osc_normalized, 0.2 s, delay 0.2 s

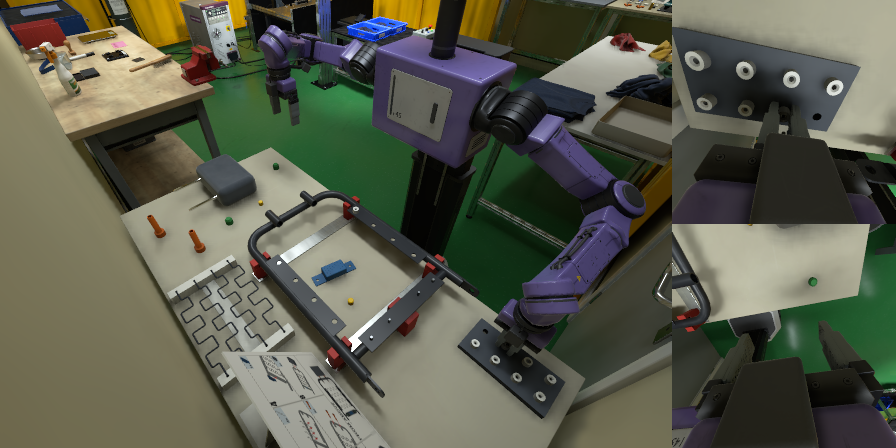R 340 -350 253, 0 0 -100, 0 -100 0, 94. L 369 518 27, 0 0 -100, 0 -100 0, 17. Base. Camera 848 488 750, -45 -52 -73, -75 66 -2

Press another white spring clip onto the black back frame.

[0.000, 0.000, 0.000, 0.000, 0.000, 0.000, -1.00, -0.006, -0.158, 0.192, 0.001, -0.002, -0.027, 1.00, 0.000, 0.000, 0.000]
